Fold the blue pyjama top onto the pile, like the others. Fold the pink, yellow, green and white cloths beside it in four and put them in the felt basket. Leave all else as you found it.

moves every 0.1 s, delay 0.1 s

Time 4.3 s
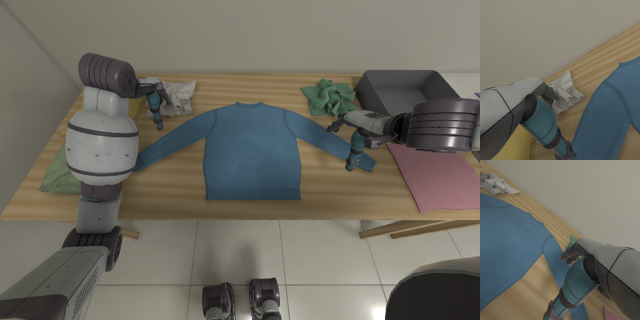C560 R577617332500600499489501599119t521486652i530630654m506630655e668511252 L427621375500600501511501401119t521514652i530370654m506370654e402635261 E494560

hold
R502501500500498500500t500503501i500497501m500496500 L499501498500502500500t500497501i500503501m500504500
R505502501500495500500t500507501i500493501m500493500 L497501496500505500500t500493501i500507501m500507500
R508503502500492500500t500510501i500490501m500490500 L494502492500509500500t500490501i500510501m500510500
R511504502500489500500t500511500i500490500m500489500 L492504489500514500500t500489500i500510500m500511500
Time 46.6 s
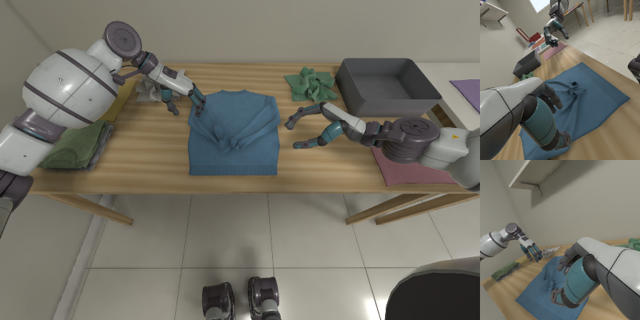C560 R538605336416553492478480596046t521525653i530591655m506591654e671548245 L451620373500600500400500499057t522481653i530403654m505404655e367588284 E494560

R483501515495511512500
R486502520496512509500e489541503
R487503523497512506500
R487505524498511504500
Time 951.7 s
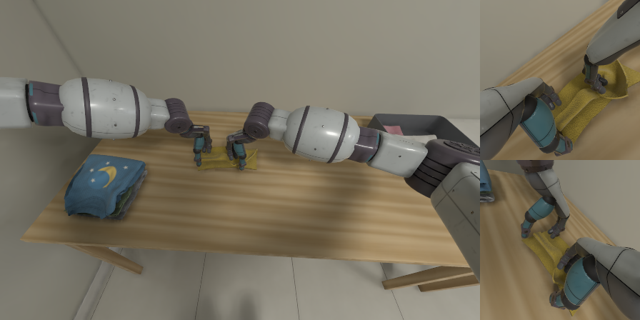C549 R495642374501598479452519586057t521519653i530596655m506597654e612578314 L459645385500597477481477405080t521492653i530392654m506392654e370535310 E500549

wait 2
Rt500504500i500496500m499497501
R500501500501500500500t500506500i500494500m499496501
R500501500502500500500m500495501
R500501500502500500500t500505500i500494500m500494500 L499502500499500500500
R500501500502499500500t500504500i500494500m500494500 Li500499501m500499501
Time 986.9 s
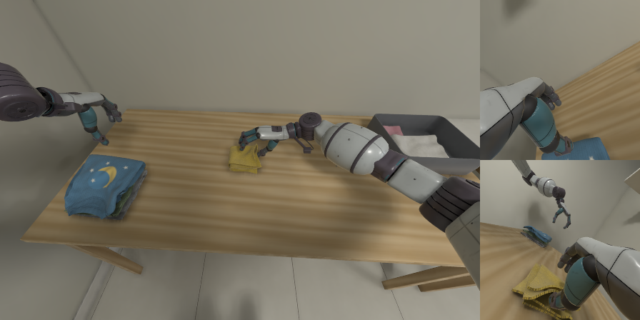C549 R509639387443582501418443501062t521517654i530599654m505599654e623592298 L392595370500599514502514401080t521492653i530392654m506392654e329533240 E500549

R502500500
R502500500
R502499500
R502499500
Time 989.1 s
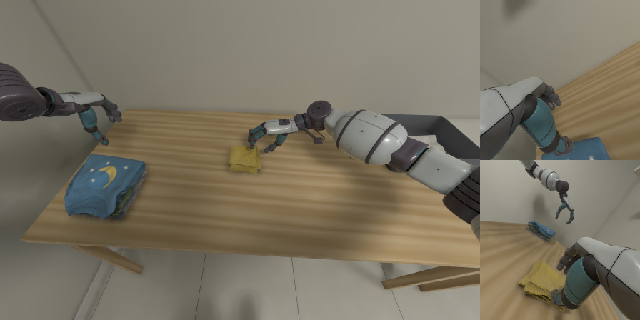C549 R519633386455589501411455501048t521524653i530592654m506592654e629582299 L392595370500599514502514401080t521492653i530392654m506392654e329533240 E500549

R498492500500500495500
R498493500500500495500
R498492500500500494500
R497492500499500494500
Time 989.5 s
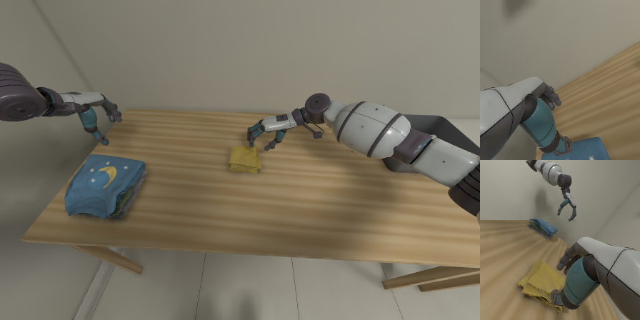C549 R518630386463593501407463501048t521524653i530592654m506592654e629577301 L392595370500599514502514401080t521492653i530392654m506392654e329533240 E500549

R497493500499500495500
R496493500500499495500
R495493500500499494500
R494492500500500494500e497484509
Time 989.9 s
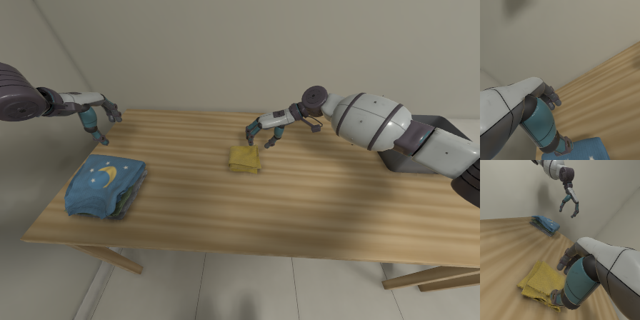C549 R518627386470596500404470501048t521524653i530592654m506592654e629572304 L392595370500599514502514401080t521492653i530392654m506392654e329533240 E500549

R494493500500500495500
R495494500500500496500
R496496500500500497500
hold
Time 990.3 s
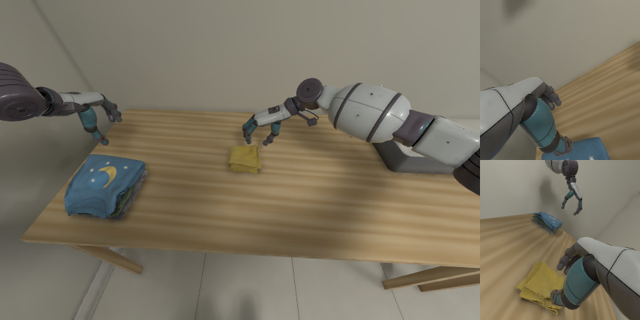C549 R516624386478598500402478501048t521524653i530592654m506592654e627567307 L392595370500599514502514401080t521492653i530392654m506392654e329533240 E500549

hold
hold
R494500501500500499500
R488500501500500497500
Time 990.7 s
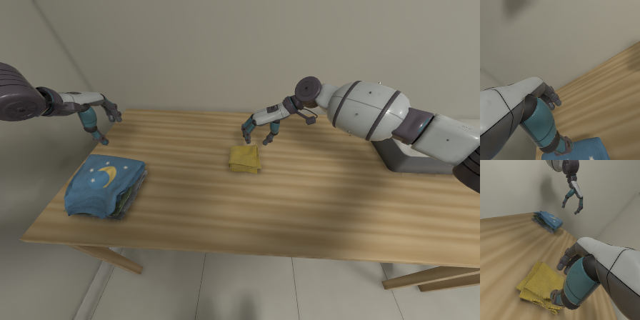C549 R515624386479598500402479501048t521524653i530592654m506592654e627566307 L392595370500599514502514401080t521492653i530392654m506392654e329533240 E500549

R481502501500501495500
R478504502500501494500
R477505501500501494500e482492515
R479505502500501494500e482491515
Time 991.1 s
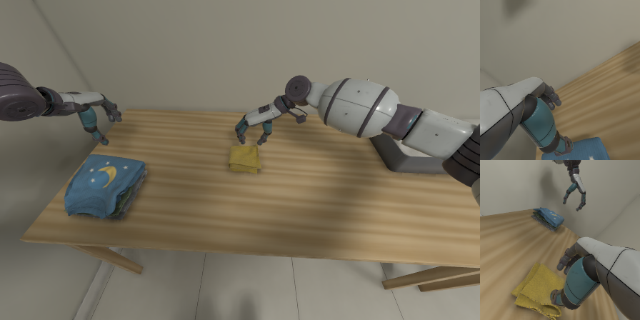C549 R508625387485599500401485502048t521524653i530592654m506592654e622565312 L392595370500599514502514401080t521492653i530392654m506392654e329533240 E500549

R480506501500501495500e482493514
R481508501500500495500e483495513
R482508501500500494500
R484510500500501494500
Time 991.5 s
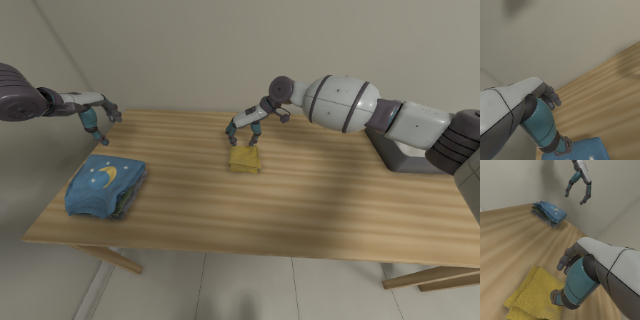C549 R500628388493600500400493503048t521524653i530592654m506592654e614561318 L392595370500599514502514401080t521492653i530392654m506392654e329533240 E500549

R486508500500501494500
R487510499500501494500
R488512499500500494500
R489513499500500494500
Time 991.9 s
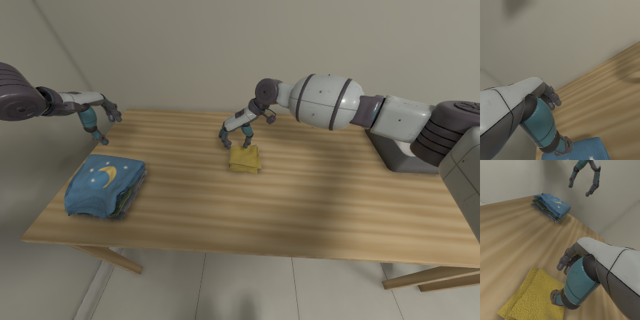C549 R494632387503600499400503504048t521524653i530592654m506592654e607560322 L392595370500599514502514401080t521492653i530392654m506392654e329533240 E500549

R491514500500500493500
R492515500500500493500e483496508
R494514499500500495500e487497506
R496510499500500497500
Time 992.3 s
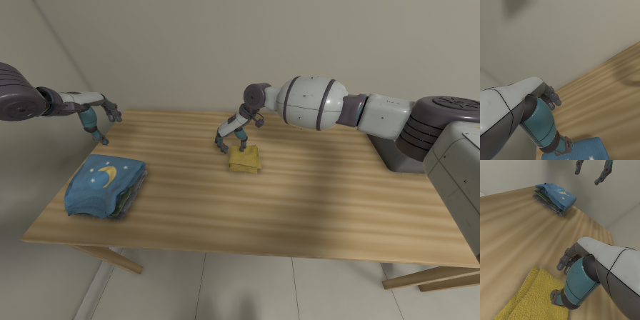C549 R491638387513599499401513504048t521524653i530592654m506592654e599559326 L392595370500599514502514401080t521492653i530392654m506392654e329533240 E500549

R498506499500500498500
R499502500
hold
hold
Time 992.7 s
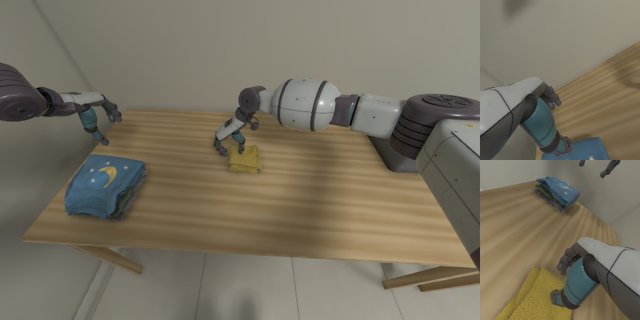C549 R490641387516599499401516504048t521524653i530592654m506592654e597559327 L392595370500599514502514401080t521492653i530392654m506392654e329533240 E500549

R500504500
R499508500
R499511500
R499509501
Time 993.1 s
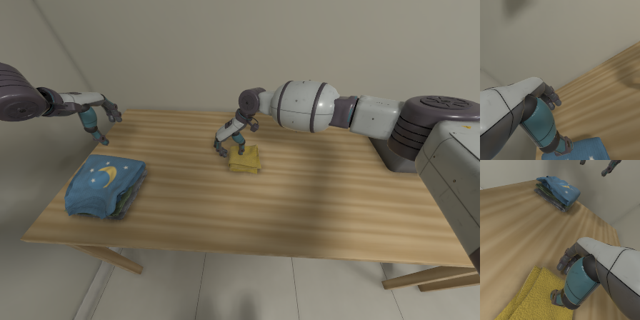C549 R489643387516599499401516504048t521524653i530592654m506592654e597560327 L392595370500599514502514401080t521492653i530392654m506392654e329533240 E500549

R500508500
R500507500
R500506500
R500505500
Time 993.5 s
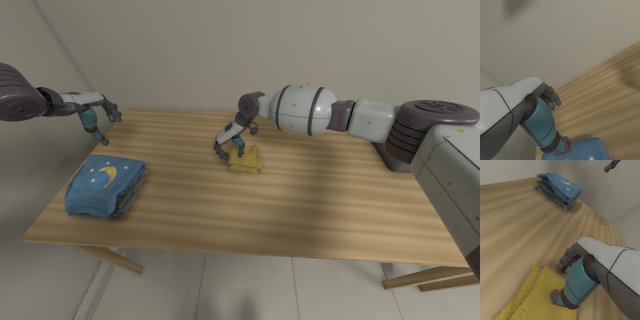C549 R489647387516599499401516504048t521524653i530592654m506592654e596562327 L392595370500599514502514401080t521492653i530392654m506392654e329533240 E500549

hold
R500502500
hold
hold
Rt500500501
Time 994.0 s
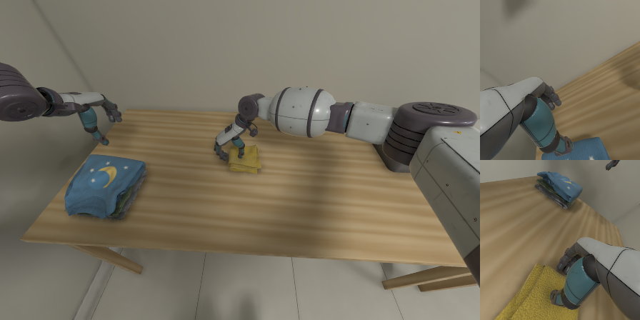C549 R489648387516599499401516504048t521524653i530592654m506592654e595563327 L392595370500599514502514401080t521492653i530392654m506392654e329533240 E500549

hold
R501501500t500501500m500499500
R501502500t500504500i500496501m500496501
R502502500500500499500t500506500
R502502500500500498500t500505500i500496500m500495500
R502501500t500505500i500494500m500494500
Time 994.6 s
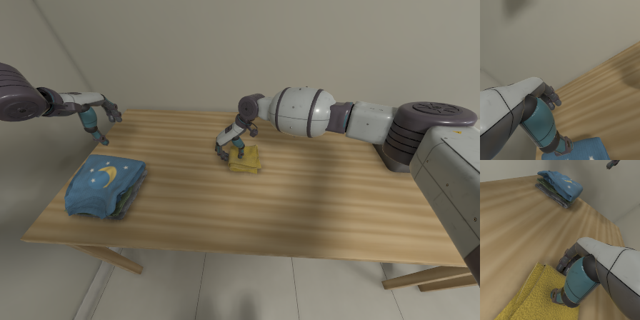C549 R490648387517599499402517504041t521527654i530589655m506588655e595563327 L392595370500599514502514401080t521492653i530392654m506392654e329533240 E500549

R502502500500500499500t500505500i500494500m500494500
R503502500500500498500t500505500i500495500m500494500
Rt500505500i500494500m500494500
R502502500500500499500t500506500i500494500m500494500
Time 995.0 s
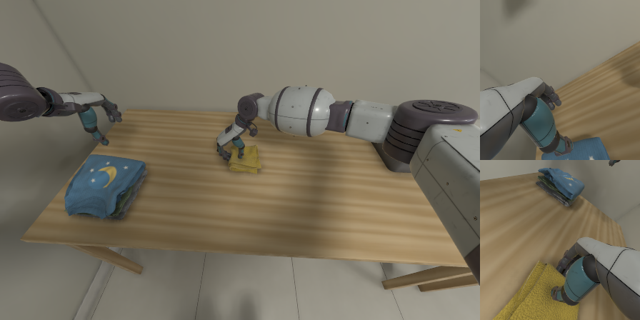C549 R491648387520598499402520504031t522531654i530583655m506582655e595562327 L392595370500599514502514401080t521492653i530392654m506392654e329533240 E500549

R503502500500500499500t500506500i500494500m500494500
R503502500500500498500t500507499i500493499m500494499
R503502499t500508499i500493499m500494499e498495502
R502502500499500498500i500494499m500494499
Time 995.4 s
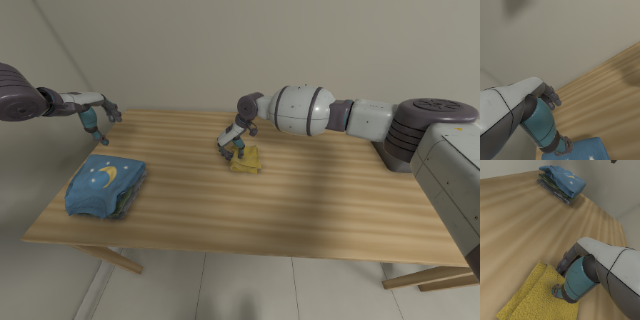C549 R492648387522598499402522504020t521535654i530576655m506575655e595562328 L392595370500599514502514401080t521492653i530392654m506392654e329533240 E500549

R502502500t500501500i500495500m500495500
R502503500500500499500i500494500m500495500
R503502500500500499500i500494500m500494500
R503502500500500498500i500493499m500493499
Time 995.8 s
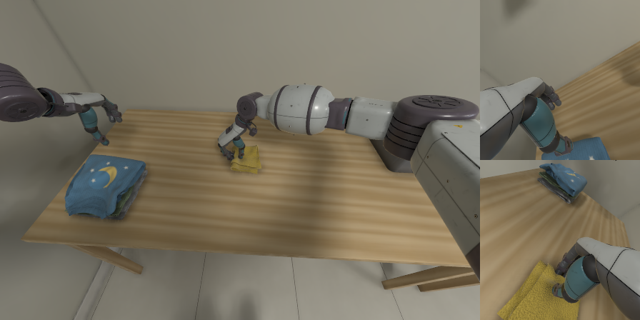C549 R493649387524597499403524504015t521536654i530572655m505570655e595560328 L392596370500599514502514401080t521492653i530392654m506392654e329533240 E500549

R503503500i500492499m500493499
R502503500500500499500i500493499m501492499
R502502500500500499500i500493499
Rt501511498i499495498m501496498
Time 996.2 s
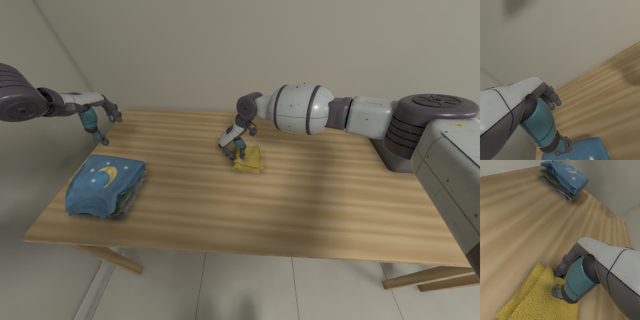C549 R494649387526597499403526504012t521533654i530566655m506565656e594560328 L392596370500599514502514401080t521492653i530392654m506392654e329533240 E500549

Rt502523494i499488495m500493496
Rt503534490i499482492m501490494
Rt503534489i499480492m501489494
hold
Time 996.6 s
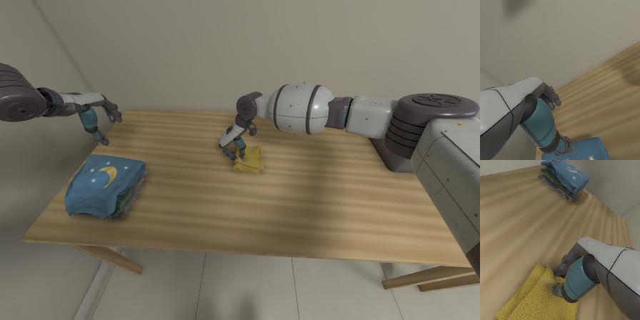C549 R494649387526597499404526504007t522537654i532564655m506564655e594559328 L392596370500599514502514401080t521492653i530392654m506392654e329533240 E500549

Rt502532489m500488494
Rt502533488
R501500499t502534488
R501497499500500502500i495482492m502488494
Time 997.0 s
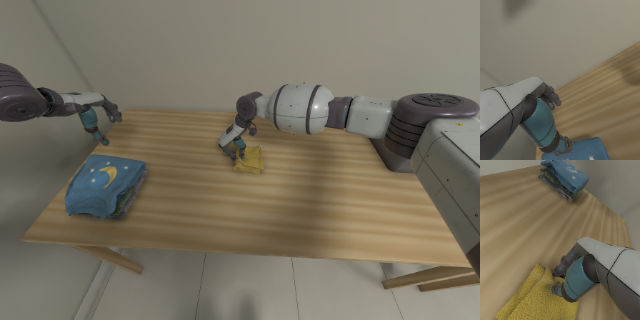C549 R494649387526597499404526504006t522537654i534562655m505564655e594559328 L392596370500599514502514401080t521492653i530392654m506392654e329533240 E500549

R501493500500500503500
R501489500500500504500t503534488i497480491m502488494
R502487500500500505500i502479491
R503487500500500505500
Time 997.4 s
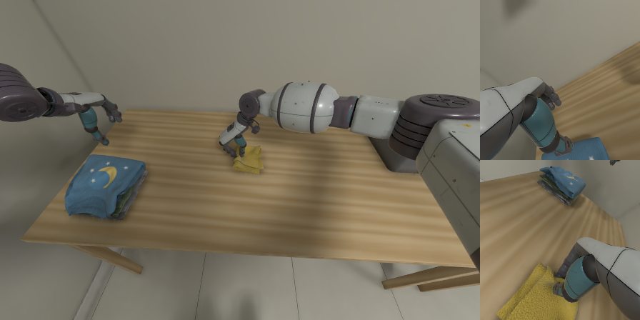C549 R494645387522598499402522504005t520538654i526564655m506562655e597559327 L392596370500599514502514401080t521492653i530392654m506392654e329533240 E500549

R504487500500500505500
R504488500500500504500
R505488500500500504500
R504487500500500504500e510495497
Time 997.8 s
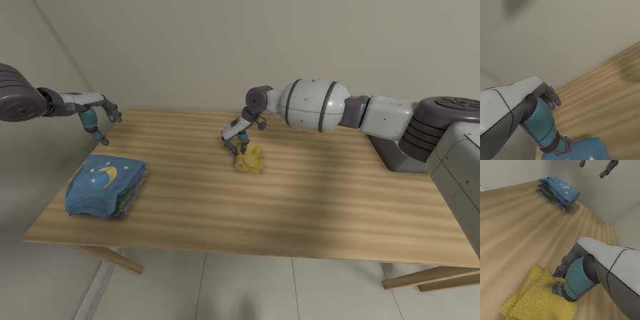C549 R495640387515599500401515504005t522538654i531563655m506563656e602559325 L392596370500599514502514401080t521492653i530392654m506392654e329533240 E500549

R505488500500500503500
R505488500500500503500
R505488500500500503500
R505488500500500504500
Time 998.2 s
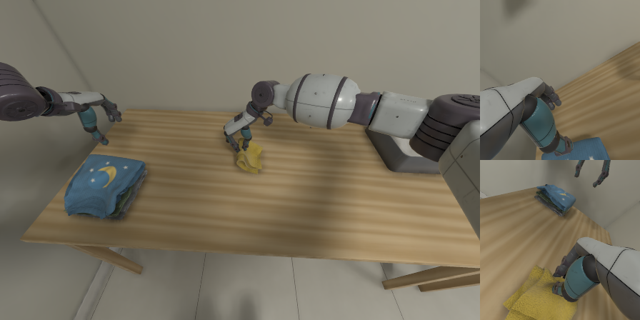C549 R497634387510599500401510504005t522538654i531563655m506563656e606557323 L392595370500599514502514401080t521492653i530392654m506392654e329533239 E500549

R506488499500500504500
R506489499500500503500
R505490500500500502500
R504492500500500502500
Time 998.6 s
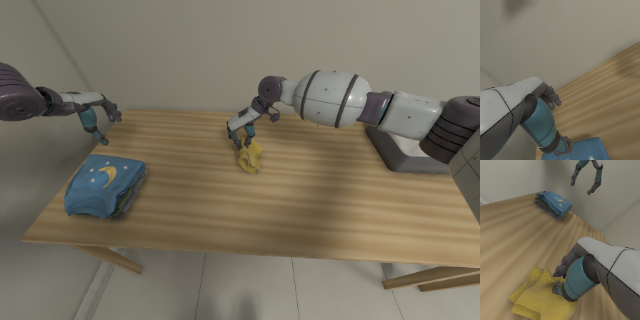C549 R499629386505600500400505504005t522538654i531563655m506563656e610557321 L392595370500599514502514401080t521492653i530392654m506392654e329533240 E500549

R502496500
hold
hold
hold
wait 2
